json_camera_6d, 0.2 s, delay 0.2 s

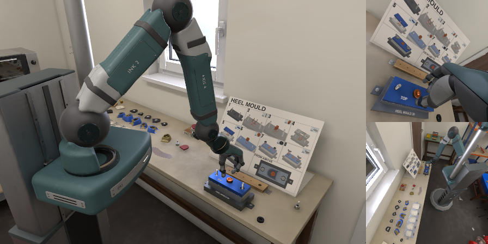R 173 181 950, 2 90 43, 90 -20 39, 31, tips 15 20 126, 23 78 128, 5 54 116. Base. Camera 682, -2 -90 -43
{"arm": {"position": [0.173, 0.181, 0.950], "rotation": [-0.443, -0.377, 0.814, 0.896, -0.204, 0.394], "gripper": 0.031, "thumb": [0.015, 0.020, 0.126], "index": [0.023, 0.078, 0.128], "middle": [0.005, 0.054, 0.116]}, "base": [0.000, 0.000, 0.000]}

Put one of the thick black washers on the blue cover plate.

{"arm": {"position": [0.173, 0.181, 0.950], "rotation": [-0.446, -0.379, 0.811, 0.895, -0.205, 0.396], "gripper": 0.071, "thumb": [0.015, -0.012, 0.123], "index": [0.016, 0.106, 0.124], "middle": [0.007, 0.042, 0.077]}, "base": [0.000, 0.000, 0.000]}
